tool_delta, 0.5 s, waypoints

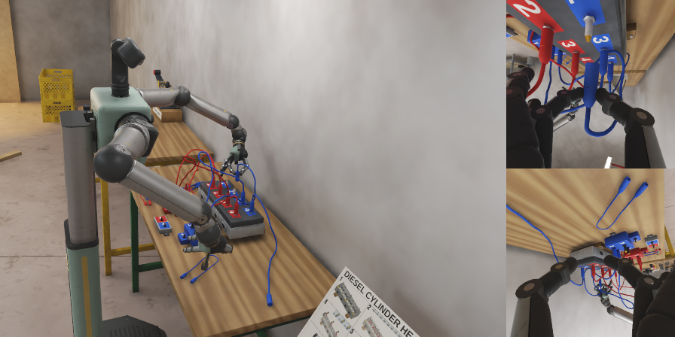R -55 840 1271, 9 72 69, -99 -2 14, 34, tips 0 -26 144, 23 103 129, 0 25 146, -23 98 133. L -1 805 1895, 3 56 -83, 100 0 4, 11, tips 0 14 145, 23 -77 145, 0 -15 146, -23 -77 145. Base. Camera 1026, 3 38 92, 100 -9 0

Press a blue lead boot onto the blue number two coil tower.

R527495483505502505501i500500500m500500501r500504496 L517500512500499499489t500481491i500500500m500531482r500500501 B500500500
